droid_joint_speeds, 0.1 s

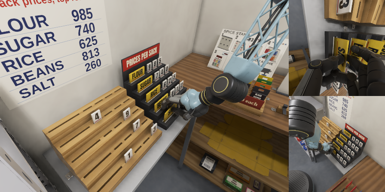R joints 75 63 31 133 -2 -41 -50, 518 -352 869, 60 -22 -77, 75 -19 64, 0, tips 0 9 163, 30 51 178, 0 29 179, -30 -25 119. Torso joints 658. Camera 456 196 1364, 29 -74 -61, -93 -37 1

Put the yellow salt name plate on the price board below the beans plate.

[-0.02, 0.02, -0.01, 0.01, 0.00, -0.03, 0.00, 1.00, 0.000, 0.000, 0.000, 0.000, 0.000, 0.000, 0.000, 0.000, 0.000, 0.000, 0.000, 0.000, 0.000]
